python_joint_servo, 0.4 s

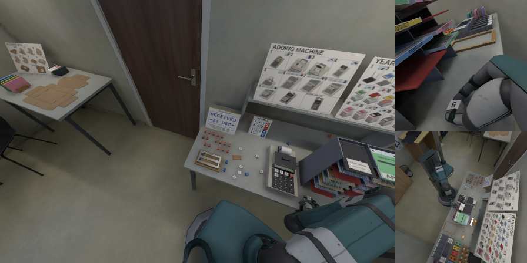R joints 29 74 125 -87 72, 494 -200 15, 87 17 -47, 20 -98 0, 6, tips 15 32 124, 15 61 126, 6 44 68. Torso joints 708. Base. Camera -2 218 851, 46 36 -81, 62 -79 0
arm.servo_j([0.509, 1.297, 2.174, -1.519, 1.259])
arm.gripper.move(0.006)
arm.move_thumb(0.015, 0.032, 0.124)
arm.move_index(0.015, 0.061, 0.126)
arm.move_middle(0.006, 0.044, 0.068)
torso.move(0.708)
base.move(0.000, 0.000, 0.000)

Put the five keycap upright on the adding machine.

arm.servo_j([0.631, 1.165, 2.175, -1.388, 1.261])
arm.gripper.move(0.000)
arm.move_thumb(0.016, 0.040, 0.123)
arm.move_index(0.017, 0.053, 0.124)
arm.move_middle(0.006, 0.044, 0.065)
